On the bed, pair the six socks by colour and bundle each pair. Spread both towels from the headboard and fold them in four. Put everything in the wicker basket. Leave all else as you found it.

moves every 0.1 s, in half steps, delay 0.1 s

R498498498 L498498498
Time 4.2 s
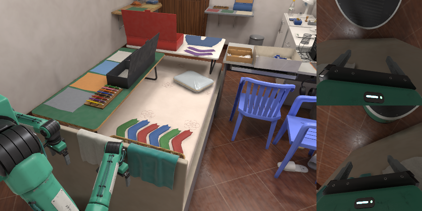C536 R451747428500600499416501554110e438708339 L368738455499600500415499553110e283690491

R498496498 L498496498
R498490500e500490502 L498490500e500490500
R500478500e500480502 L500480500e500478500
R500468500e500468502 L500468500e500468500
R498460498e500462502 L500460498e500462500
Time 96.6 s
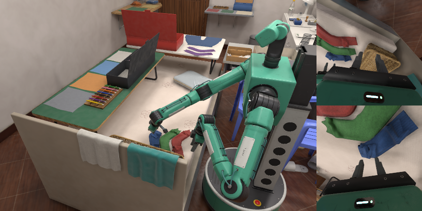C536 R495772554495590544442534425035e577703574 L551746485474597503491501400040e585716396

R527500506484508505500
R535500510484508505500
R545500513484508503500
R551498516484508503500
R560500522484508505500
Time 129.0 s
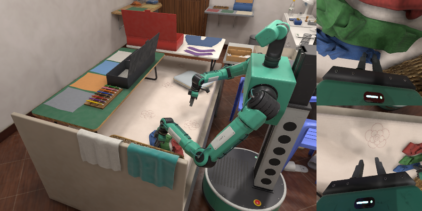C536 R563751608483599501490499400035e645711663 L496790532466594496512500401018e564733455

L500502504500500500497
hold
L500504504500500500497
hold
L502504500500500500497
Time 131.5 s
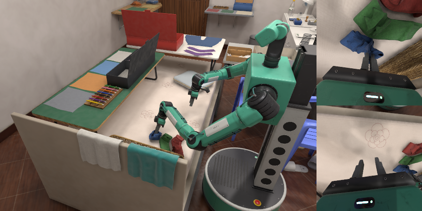C536 R563751608483599501490499400035e645711664 L496776552467592479507480402005e556726479

L507510540488504501500e496476558
L509516535488504501500e500478556
L506518530490504501500
L506522522492504501500
L503516516494504500500
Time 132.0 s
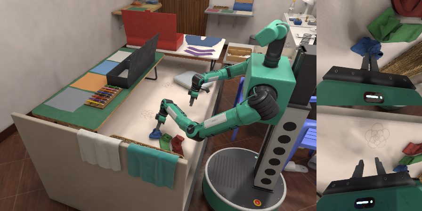C536 R563751608483599501490499400035e645711663 L497781562466589470504470405005e556721494

L503508508
hold
hold
hold
L502502504
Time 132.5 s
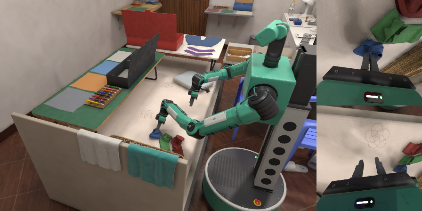C536 R563751608483599501490499400035e645711663 L497783563465588469503468405005e557720498

L501506510
L501508514
L501508512
hold
hold
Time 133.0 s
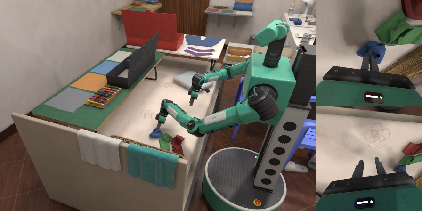C536 R563751608483599501490499400035e645711663 L498785566465588469503468405005e558719502

L500498498
hold
L500498500500500500530
L501496508
L501494514
L501490518
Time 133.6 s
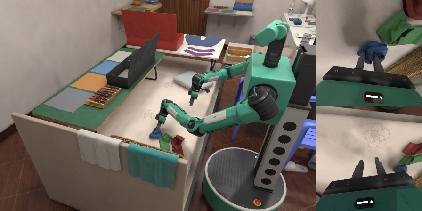C536 R563751608483599501490499400035e645711663 L497785567465588469503468405035e559719503

L501488518
L499488518
L501488516
hold
hold
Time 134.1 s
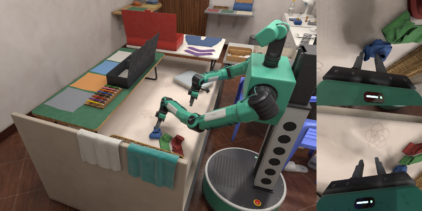C536 R563751608483599501490499400035e645711663 L497783572465588469503468405035e559716508

L500498498
hold
hold
hold
hold
L500476502500500500510
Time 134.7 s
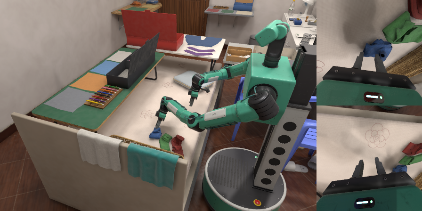C536 R563751608483599501490499400035e645711663 L497782572465588469503468405035e559715509

L500456506
L500442506
L504444500502500502500
L507460487506498502500
L512482473510496501500
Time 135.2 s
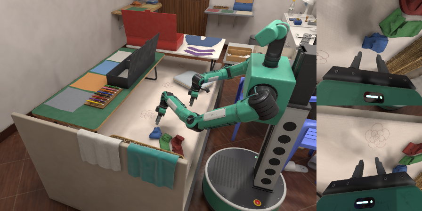C536 R563751608483599501490499400035e645711663 L497771573465589470503469405045e557714507

L516494451512496501500
L523494436512496501500e496540412
L530496420512496501500
L534496411512496501500
L535498403510496501500
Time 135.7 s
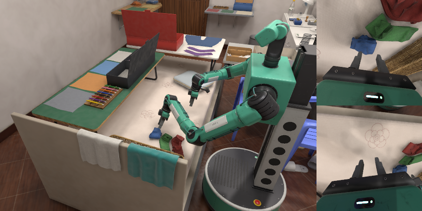C536 R563751608483599501490499400035e645711663 L503769559464591479507480402045e556724487

L535498401510496501500
L533500401512494501500
L531500405512494501500e526520394
L526504416512496501500e525512404
L521512426510498503500e528508412
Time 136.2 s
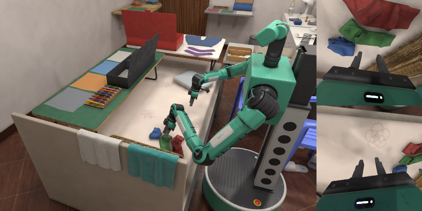C536 R563751608483599501490499400035e645711664 L512769534463592487511490401045e563733458

L515528433510500505500
L513542437508500505500
L510544449508498503500
L507534463506500504500
L503518480
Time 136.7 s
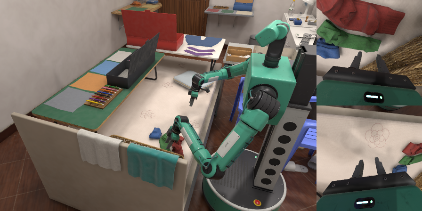C536 R563751608483599501490499400035e645711663 L515777519460591494512499401045e572735438

hold
hold
hold
L502508500
L502518500
L504530498500498498500
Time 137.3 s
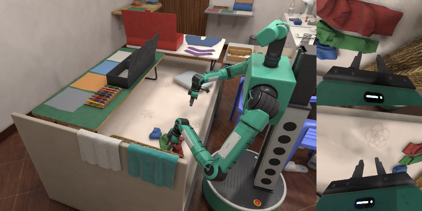C536 R563751608483599501490499400035e645711663 L515779517459591495511500401045e573735435

L504536498
L502534498
L502524500
L502512500
hold
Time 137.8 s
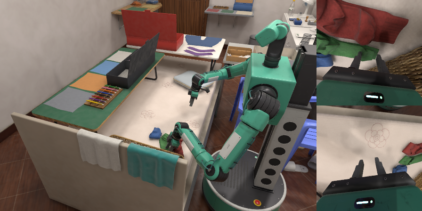C536 R563751608483599501490499400035e645711663 L516788517460592495512499401045e576737436

hold
hold
L500500498
L500502498
hold
L502502500
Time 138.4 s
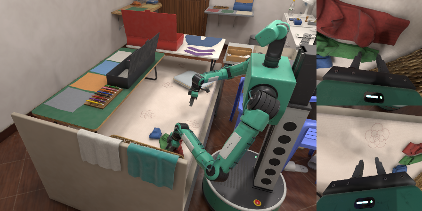C536 R563751608483599501490499400035e645711663 L516789517460592495512500401045e576737436

L502504500
L502504500
L500504500
L500504500
hold
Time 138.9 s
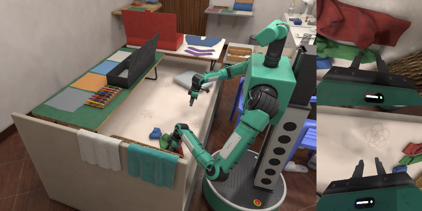C536 R563751608483599501490499400035e645711663 L516790517460592495512500401045e576737436

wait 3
L500502500500500500497
hold
L500502502500500500497
L500502502
L500502502500500500497
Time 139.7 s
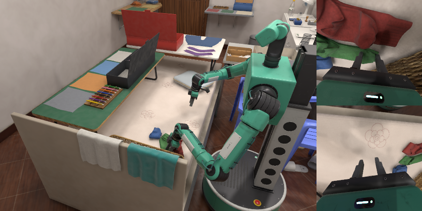C536 R563751608483599501490499400035e645711663 L516790518460591495512500401039e576737436

L500502504
L500502502500500500497
L500504504
L500502502500500500497
L500502504
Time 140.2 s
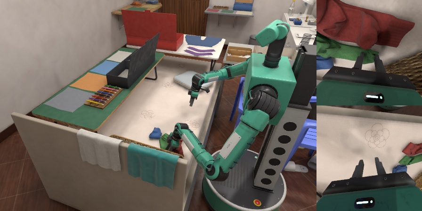C536 R563751608483599501490499400035e645711663 L516790519460591495512500401032e576737437

L500502502500500500497
L500504502
L500502502498500500497
L500502504
L500504502500500500497
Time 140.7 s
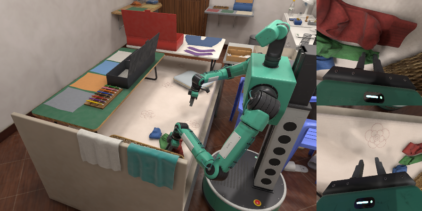C536 R563751608483599501490499400035e645711663 L516790520460591495512500401023e576738438

L500504504
L500502502500500500497
L500502504
L500502502500500500497
L500502504
